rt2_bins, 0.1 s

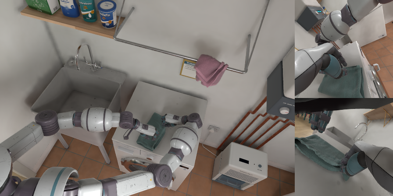R 615 -663 888, 14 32 -94, 38 86 34, 0, tips 22 45 154, 31 63 155, 6 63 154. L 475 -557 956, 2 -18 -98, 3 98 -18, 10, tips 21 -43 154, 30 -73 155, 6 -74 154. Camera -98 -508 2265, 56 -1 -83, 3 -100 4

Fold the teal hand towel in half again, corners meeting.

0 128 131 133 128 128 128 255 128 128 128 128 128 128 128 128 128 128 128 128 128 128 128 232 128 128 128 128 128 128 128 128 128
